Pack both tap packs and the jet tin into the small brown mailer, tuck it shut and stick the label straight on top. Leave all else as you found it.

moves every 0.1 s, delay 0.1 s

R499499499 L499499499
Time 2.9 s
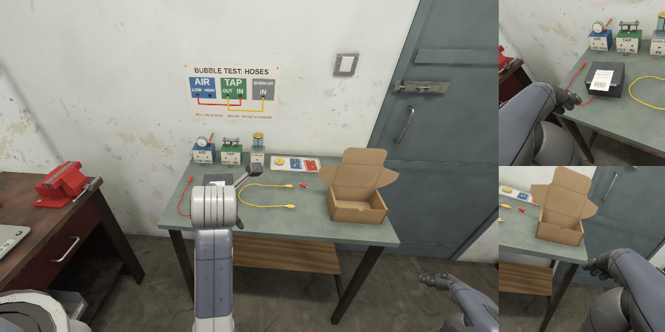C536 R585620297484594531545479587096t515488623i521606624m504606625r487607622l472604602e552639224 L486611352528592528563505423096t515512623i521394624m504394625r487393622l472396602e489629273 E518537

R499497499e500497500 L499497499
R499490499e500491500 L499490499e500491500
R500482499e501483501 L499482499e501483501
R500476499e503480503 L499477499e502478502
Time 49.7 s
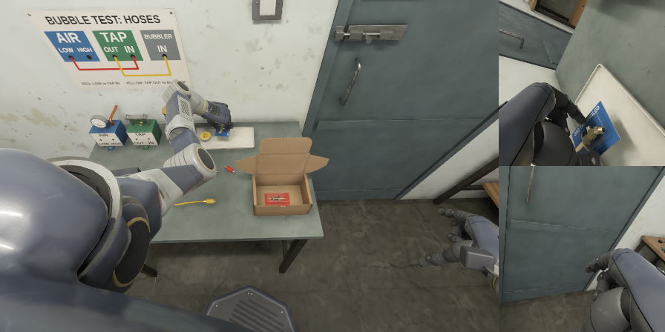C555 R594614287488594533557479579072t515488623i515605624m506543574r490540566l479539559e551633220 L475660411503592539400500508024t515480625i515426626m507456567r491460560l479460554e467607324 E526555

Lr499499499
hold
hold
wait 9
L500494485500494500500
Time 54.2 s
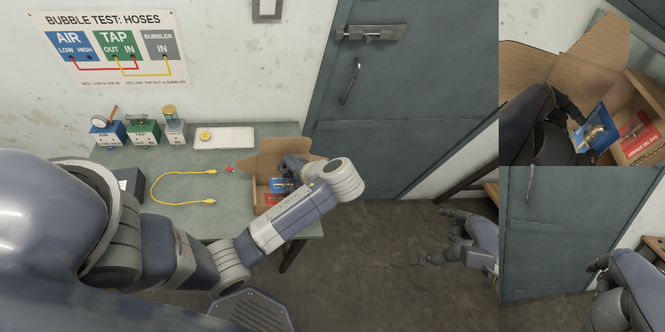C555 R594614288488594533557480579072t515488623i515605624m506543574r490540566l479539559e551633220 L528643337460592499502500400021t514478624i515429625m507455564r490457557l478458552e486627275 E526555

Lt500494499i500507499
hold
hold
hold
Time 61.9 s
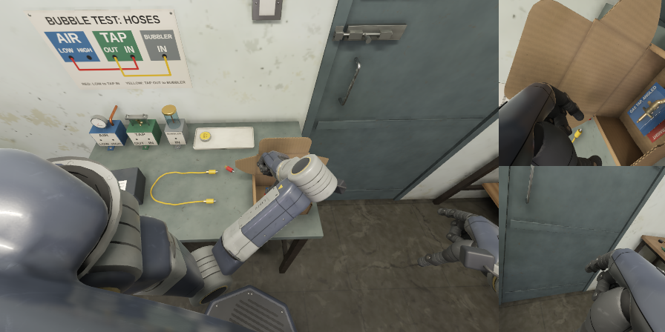C555 R594614288488594533557480579072t515488623i515605624m506543574r490540566l479539559e551633220 L514637335462593502496500400033t515486624i515420626m507457574r490460566l479461559e477631273 E526555

L455482496500506500500t500502500
L459487506499506500500
L462494517499506500500
L466500528500506500500
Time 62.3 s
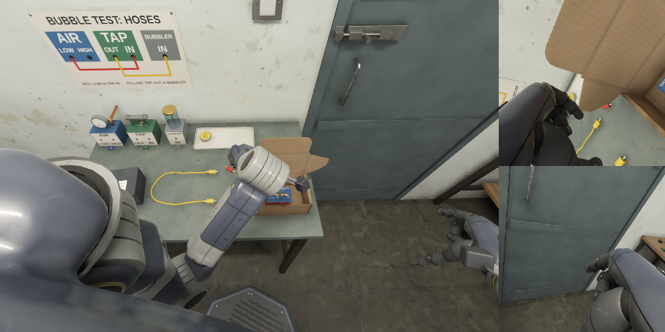C555 R594614288488594533557479579072t515488623i515605624m506543574r490540566l479539559e551633221 L493630336463593505485499401036t515489624i515418626m507457574r490460566l479461559e466633270 E526555

L469505536500506500500
L472508540500506499500
L475510542501506499500
L478512543501506499500
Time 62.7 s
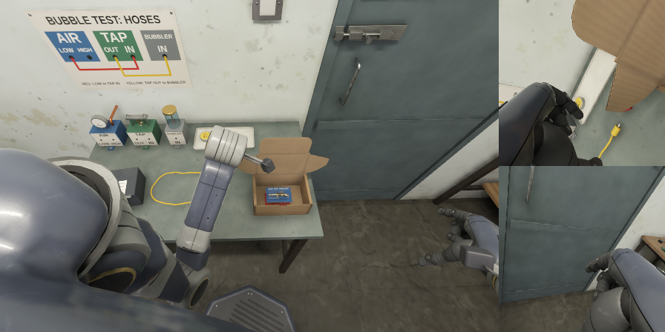C555 R594614288488594533557479579072t515488623i515605624m506543574r490540566l479539559e551633220 L480632353464593508476499403036t515489624i515418626m507457574r490460566l479461559e465633270 E526555

L481514544501506499500
L483515545501506499500e518495521
L484516546501506499500
L485516546501507500500
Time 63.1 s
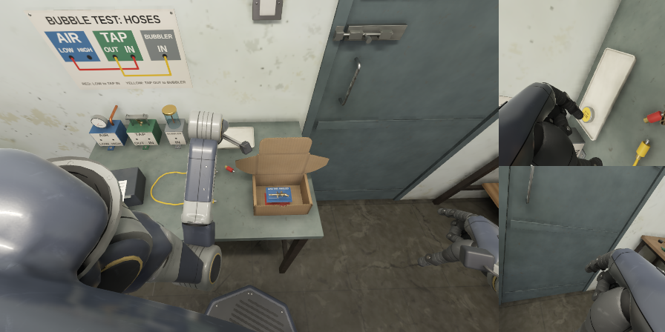C555 R594614288488594533557479579072t515488623i515605624m506543574r490540566l479539559e551633220 L471639373466594511467499406036t515489624i515418626m507457574r490460566l479461559e472631278 E526555

L485516545501507500500
L485516545500506499500
L485515546500506499500
L485515546501507499500
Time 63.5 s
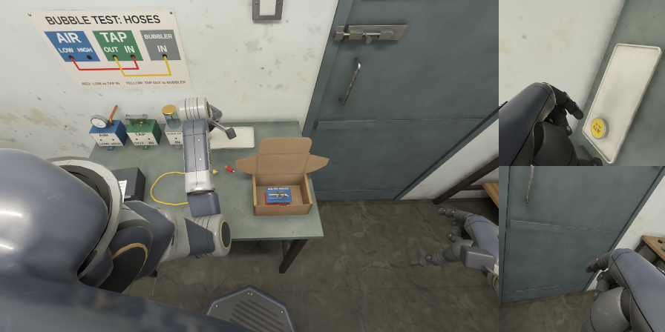C555 R594614288488594533557479579072t515488623i515605624m506543574r490540566l479539559e551633220 L464646393468594513458499409036t515489624i515418626m507457574r490460566l479461559e477627292 E526555

L486514542501506499500
L492508525
L499502508501501500500
L502499500501501500500
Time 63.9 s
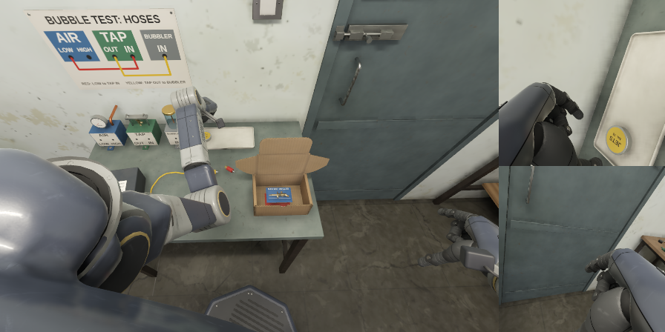C555 R594614287488594533557480579072t515488623i515605624m506543574r490540566l479539559e551633220 L459651407470594515452499412036t515489624i515418626m507457574r490460566l479461559e476621305 E526555

hold
hold
L500500499
L500500499
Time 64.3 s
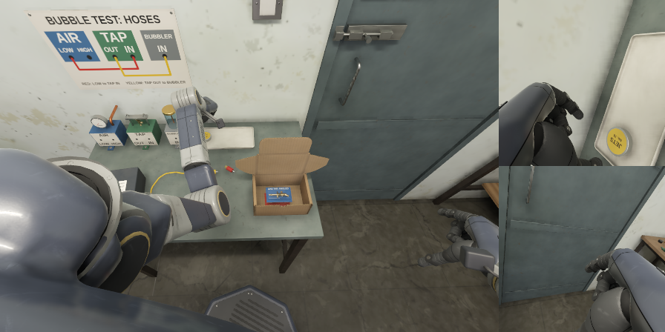C555 R594614287488594533557479579072t515488623i515605624m506543574r490540566l479539559e551633220 L460651408470594516452500412036t515489624i515418626m507457574r490460566l479461559e476621306 E526555

L501500499
hold
hold
hold
hold
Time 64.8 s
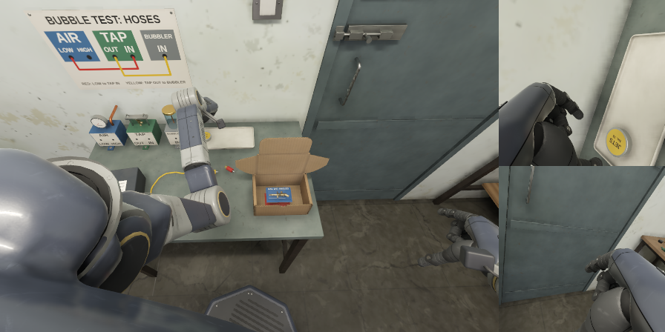C555 R594614287488594533557479579072t515488623i515605624m506543574r490540566l479539559e551633220 L460651408470594516452500412036t515489624i515418626m507457574r490460566l479461559e476621305 E526555

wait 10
L495519502
L490537505
L490540504
L492534503
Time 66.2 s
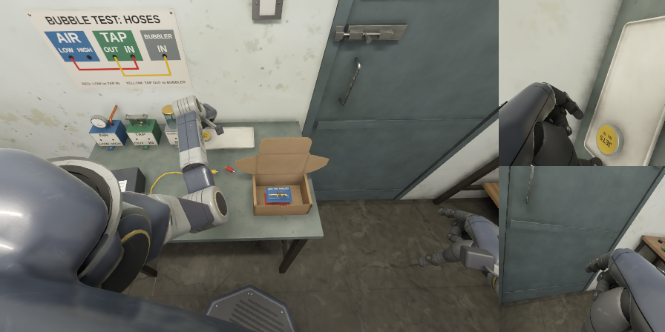C555 R594614287488594533557479579072t515488623i515605624m506543574r490540566l479539559e551633220 L457661409470594516452500412036t515489624i515418626m507457574r490460566l479461559e474621305 E526555

L496527501
L499520499
L500510498
hold
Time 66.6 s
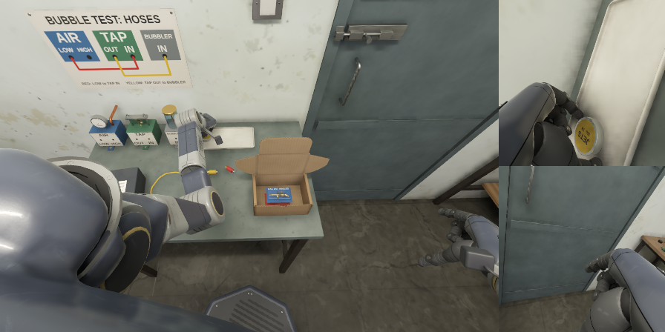C555 R594614287488594533557479579072t515488623i515605624m506543574r490540566l479539559e551633220 L456672410470594516452500412036t515489624i514418625m507457574r490460566l479461559e472622305 E526555

L500501499
Li501500500
hold
hold
hold
Li501499500
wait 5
Lt500495500i500505500
hold
hold
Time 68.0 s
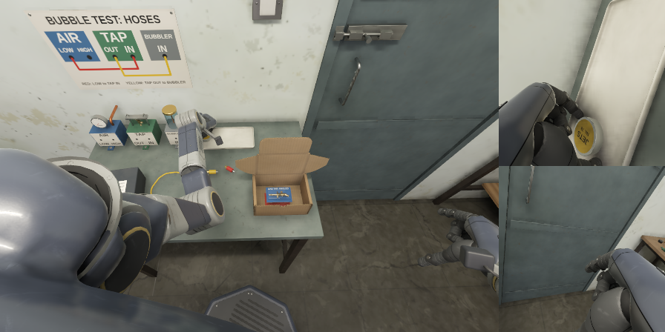C555 R594614288488594533557479579072t515488623i515605624m506543574r490540566l479539559e551633220 L456672410470594517452500412035t514488624i515419625m507457574r490460566l479461559e472622305 E526555

Lt501496500i500505500
Lt501496500i500505500
Lt501496500i500505500
Lt501496500i501502500
Lt501498500i501503500
Lt501493499i501508499m500500498r500500498l500500499
Lt501488498i501513498m500500497r500500497l500500497
L500494499t501487498i501513498m500500497l501500497
L500483499t502487498i502514498m500500497r500500497
